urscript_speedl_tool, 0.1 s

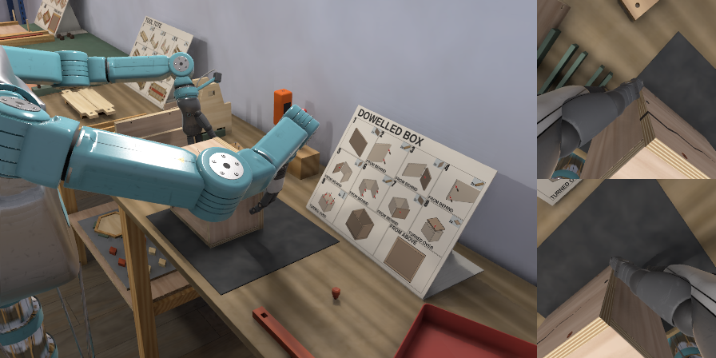R -35 581 1083, -65 36 67, 17 93 -33, 23, tips 69 88 86, 31 122 115, 5 130 122. L -154 581 1246, 44 36 -83, 26 -93 -26, 23, tips 68 -87 87, 31 -122 114, 6 -130 121. Base. Camera 739, 1 48 88, 100 -1 0

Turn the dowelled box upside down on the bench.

speedl(in_tool([0.004, -0.003, 0.002, 0.00, 0.00, 0.00]), a=5) # right
rq_move(195) # right
set_thumb([0.000, 0.000, 0.000]) # right
set_index([0.000, 0.000, 0.000]) # right
set_middle([0.000, 0.000, 0.000]) # right
speedl(in_tool([0.000, 0.000, 0.000, 0.00, 0.00, 0.00]), a=5) # left
rq_move(193) # left
set_thumb([0.000, 0.000, 0.000]) # left
set_index([0.000, 0.000, 0.000]) # left
set_middle([0.000, 0.000, 0.000]) # left
set_base([0.000, 0.000, 0.00])
